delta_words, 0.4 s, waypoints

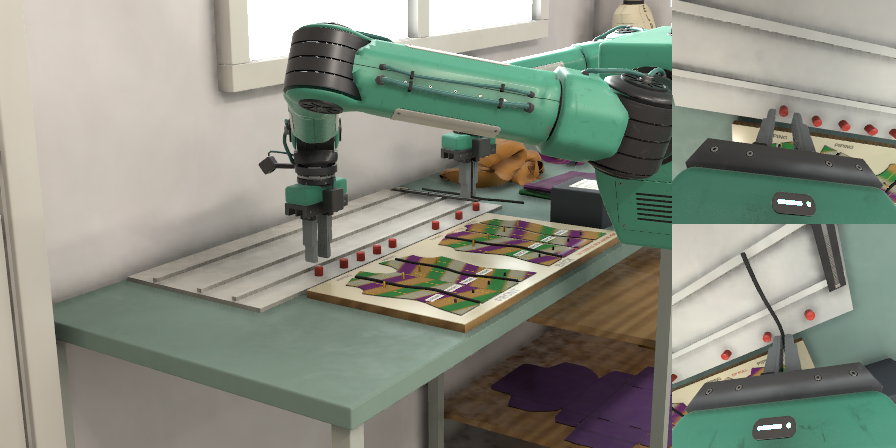R 256 472 2038, 0 100 0, 79 0 62, 4. L -42 484 1662, -1 100 0, 60 1 80, 24. Base. Camera 532, -1 25 97, 100 2 0

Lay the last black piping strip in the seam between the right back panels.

R right 74 down 2 near 121 tipaway 0 close 4 L down 1 B500500500
